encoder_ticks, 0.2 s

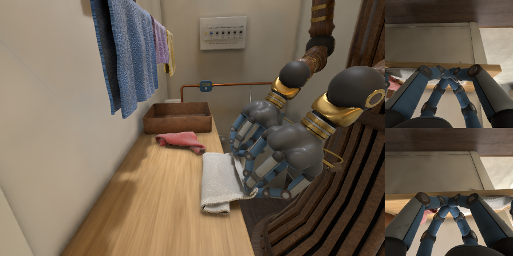R joints -33 -16 -19 101 -31 -62 13, 404 70 897, 56 9 -83, 55 70 44, 5, tips 0 -13 176, 9 -1 173, 0 11 174, -12 2 175. L joints 9 -36 1 113 15 -45 -63, 404 249 897, 56 -9 -82, -55 71 -45, 3, tips 0 14 177, 10 2 174, -1 -9 174, -14 -3 177. Torso joints 668. Base. Camera 534 632 1202, 3 -93 -36, -100 -2 -3
1668,1862,1833,3197,1693,1346,2197,5,0,-13,176,9,-1,173,0,11,174,-12,2,175,2148,1643,2058,3339,2219,1531,1326,3,0,14,177,10,2,174,-1,-9,174,-14,-3,177,668,0,0,2048

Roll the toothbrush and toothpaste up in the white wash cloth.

1668,1862,1833,3196,1693,1346,2197,0,0,-7,173,3,0,169,0,3,169,-2,0,169,2149,1641,2057,3339,2218,1532,1327,0,0,5,172,3,0,170,0,-1,169,-1,0,169,668,0,0,2048
